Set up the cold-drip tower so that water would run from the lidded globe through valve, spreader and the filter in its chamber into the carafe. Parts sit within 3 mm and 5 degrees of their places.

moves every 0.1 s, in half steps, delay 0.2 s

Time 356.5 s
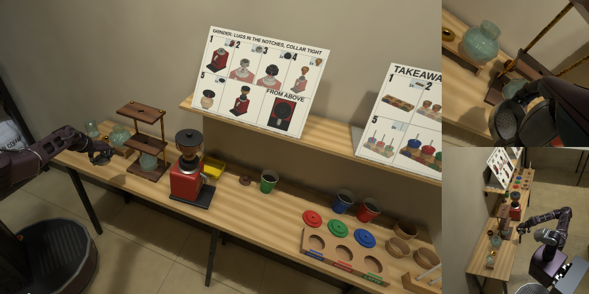C539 R399668423500600500557500582053t513506605i520572605m505572606r491536547l482535543e382604339

hold
R495498505
R489498520500498500500
R479498542500496500500t500514499
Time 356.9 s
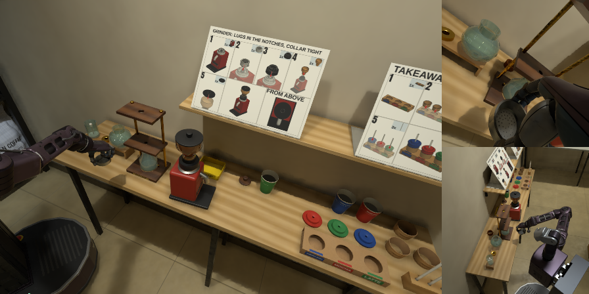C539 R399668423500600501557500582053t513506605i520572605m505572606r491536547l482535543e382604340

R467498570500492500500
R459496590500490500500
R452496597500490500500
R446494600500490500500e536500603
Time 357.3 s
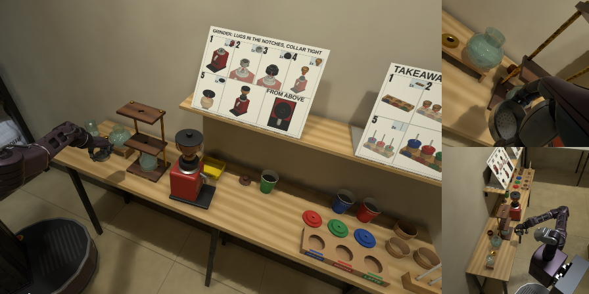C539 R395668433500600501554500584053t513506605i520571605m505572606r491536547l482535543e388605351

R446494598500488500500
R444494599500488500500
R441496597500490500500
R437494596500490500500e503504613
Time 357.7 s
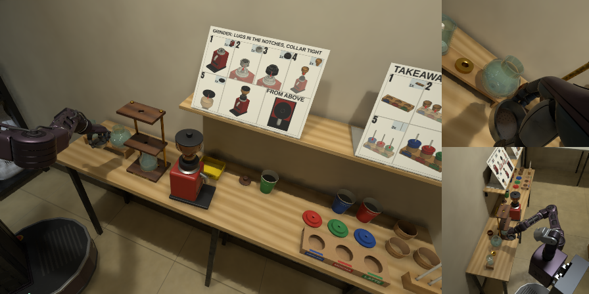C539 R384667453500600500547500588053t513506605i520571605m505572606r491536547l482535543e394606373

R437494594500492500500e495502612
R435492594502492500500e488502608
R435490592502494500500e481504603
R432490589e473506602
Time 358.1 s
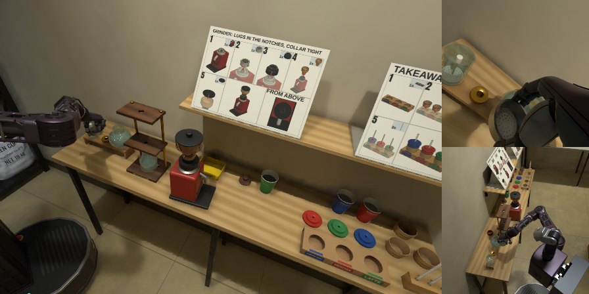C539 R370666475499600500541501591053t513506605i520571605m505572606r491536547l482535543e394606396

R434490586500496498500e468504597
R435494584e461504594
R449512568e464514573
R460530549502498500500e470522552
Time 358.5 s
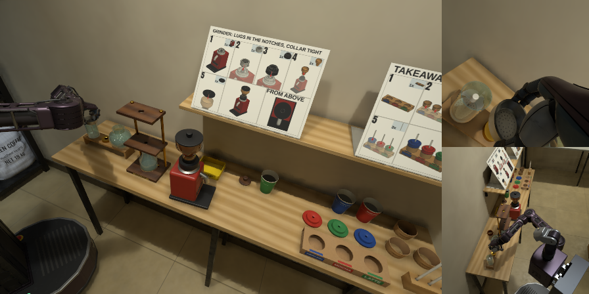C539 R359664491500600499539501592053t513506605i520571605m505572606r491536547l482535543e387607416

R478540526
R490538510
R496524501
R498510498
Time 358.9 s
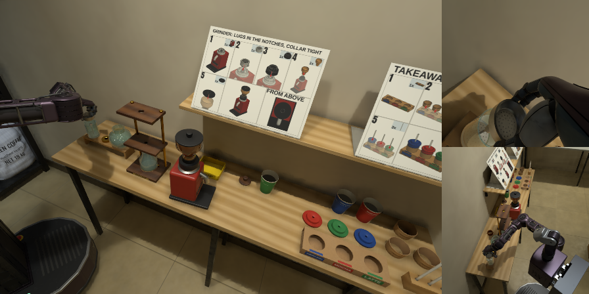C539 R352670500500600500538500593053t513506605i520571605m505572606r491536547l482535543e382612423

hold
hold
hold
R498506498
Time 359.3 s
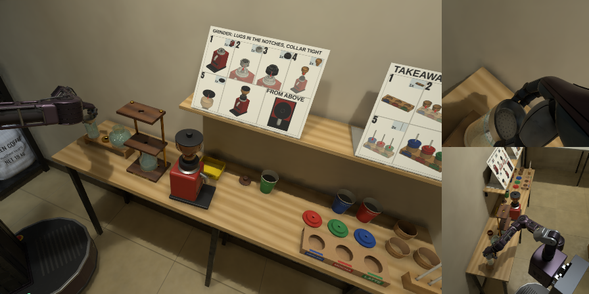C539 R352673499500600500538500593053t513506605i520571605m505572606r491536547l482535543e382613423

R498514498
R498518498
R498516500
R498510500
hold
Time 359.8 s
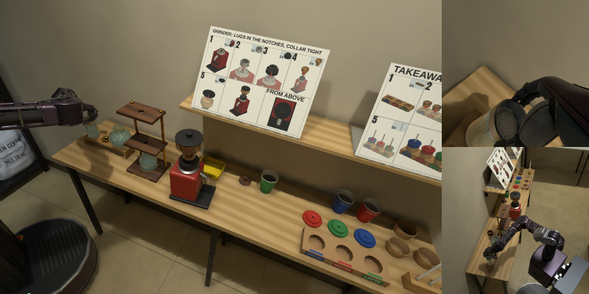C539 R352676499500600500538500593053t513506605i520571605m505572606r491536547l482535543e382615423

hold
Rt500507500i499496500m500497500
Rt500499500i500499500m500499500
R498498500t500498500i500502500m500502500
Rt500496500i500504500m500505500
Rt500491500i500512500m500511500r500500501l500500501
Rt500492500i500510500m500509500r500497503l500498504
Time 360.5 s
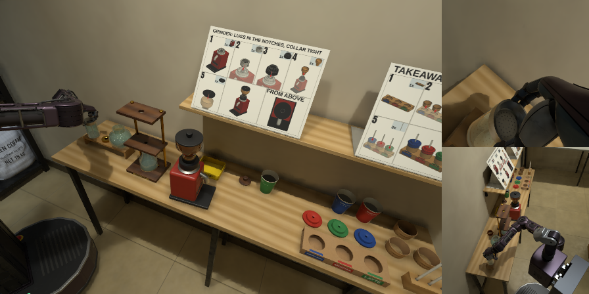C539 R352676499500600500538500593057t513503604i520573605m505573606r491536547l482535543e382616423

Rt500496500i500506500r500498505l500499503
Rr500499503l501498504
R498488500t500499500r500500502l500500502
R498470498t500499500r500501503
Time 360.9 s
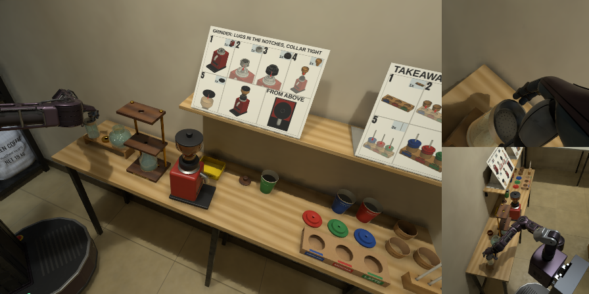C539 R352676499500600500538500593075t513495604i520583605m505583606r491534551l481534546e382616423

R498460498500502502500l500500501
R499462496503504508500t500501500r500500503
R503476491507510515500l501500501
R506496485512516524500e518514462
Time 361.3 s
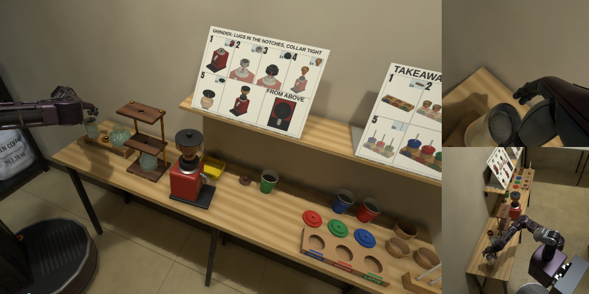C539 R352671499499600501538500592076t512494604i520583605m505583606r491535554l481534548e383612422

R507516481518522532500l500500501
R508530478522526537500
R508536474525528540500
R506532473527530540500
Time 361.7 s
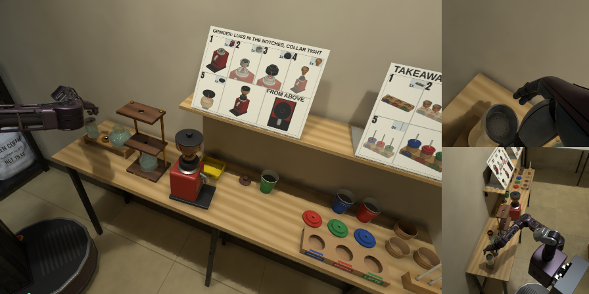C539 R353670496482598511549499587075t513495604i520583605m505583606r491534555l482534549e386619412

R504526473529530540500
R502522473533528537500
R502518473534528535500i499499500e480572420
R502516473536528534500e470572420
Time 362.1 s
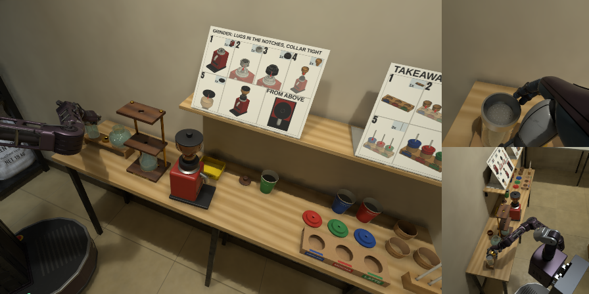C539 R354676492460585535566500575075t513495604i520584605m505583606r491534555l481533549e386634396

R503516471538528534500
R507518468540528530500
R510522464541528527500
R512524463543528525500
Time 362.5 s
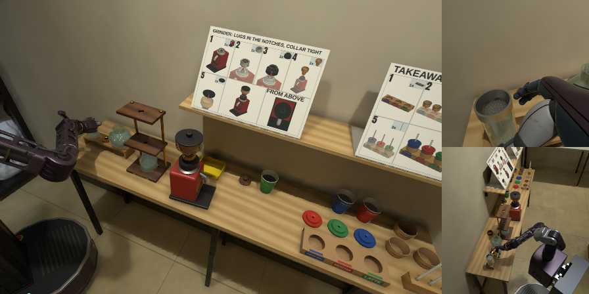C539 R355679486452558566581501559075t513495604i519583605m505583606r491534555l481533549e378649380

R514526465542526523500
R513526469540524518500
R509524480533520515500
R503520495524516510500
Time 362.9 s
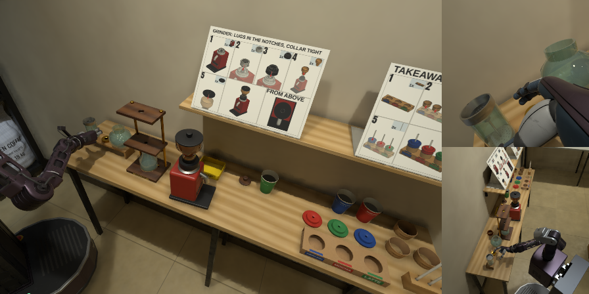C539 R358682480457532584589501546075t513495604i519583605m505583606r491534555l481533549e358666365

R495514517517512507500
R486508539
R480504552504504501500
R479500556
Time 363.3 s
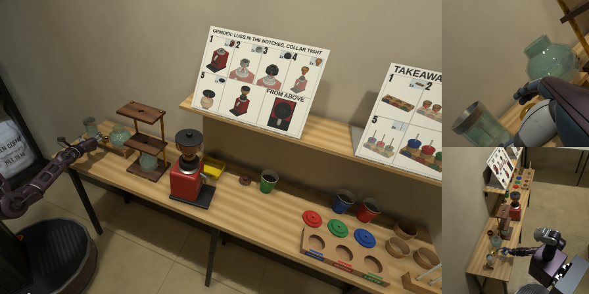C539 R359685481464515592593500537075t513495604i519583605m505583606r491534555l481533549e340674368

R480500552e496506547
R482500548e501502542
R485500543e496504539
R484500539e492504536
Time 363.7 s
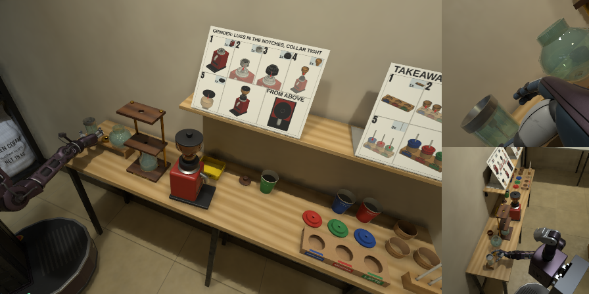C539 R355685491465514593593500536075t513495604i519583605m505583606r491534555l481533549e338676378

R489498528e494502525
R494500513
R499500504
R498500500
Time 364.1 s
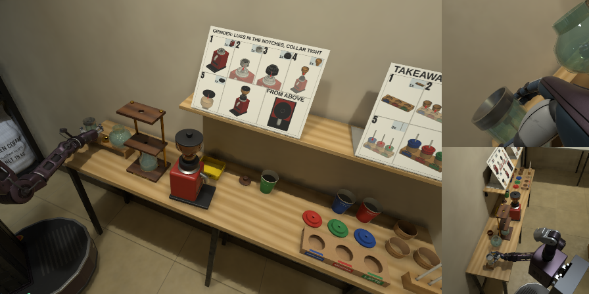C539 R352685498465514593593500536075t513495604i519583605m505583606r491534555l481533549e336677383

hold
Rt500506500i500493500m500495500l501499501
Rt500512500i500487500m500489500
Rt500511500i500487500m500489500
Rt500511500i500488500m500489500
